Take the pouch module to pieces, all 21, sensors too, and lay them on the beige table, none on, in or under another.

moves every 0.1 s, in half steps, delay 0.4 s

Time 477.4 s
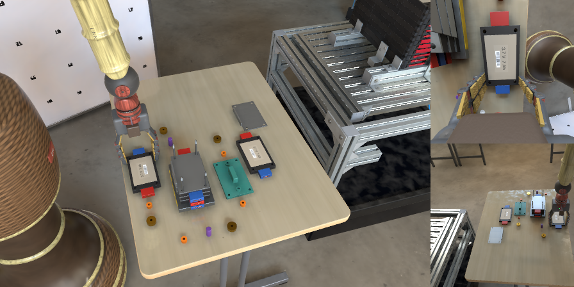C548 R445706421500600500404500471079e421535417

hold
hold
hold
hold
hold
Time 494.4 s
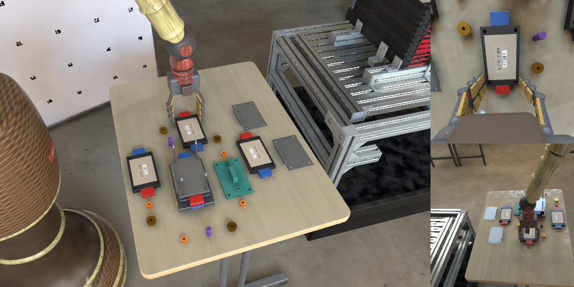C548 R479706463500600500404500471079e428547440

hold
R498496498500500500512
hold
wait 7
R498482498
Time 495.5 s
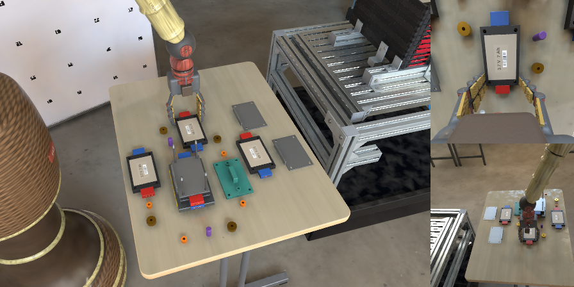C548 R479706463500600500404500471080e428547440

R498458498
R497428492
R496410484
R496406462
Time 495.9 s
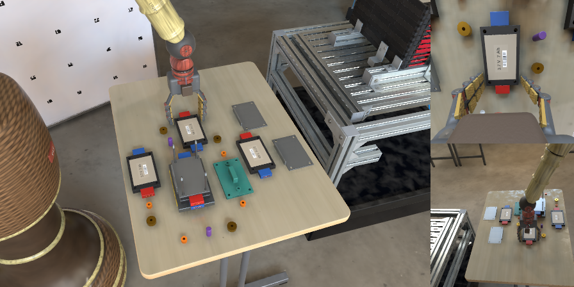C548 R479706463500600500404500471091e428546440

R495416436
R495426418500502502500
R494432410
R494440404498502500500
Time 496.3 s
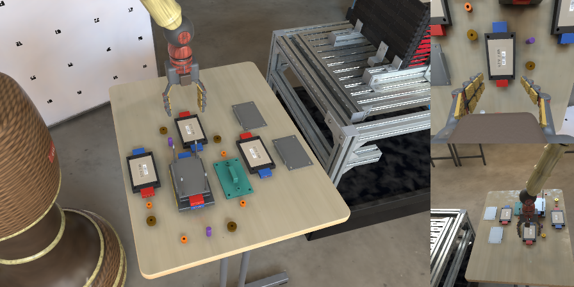C548 R478690461501600500404501471091e422532435

R493448400
R491464396498502502500
R492482392
R492496388498502502500
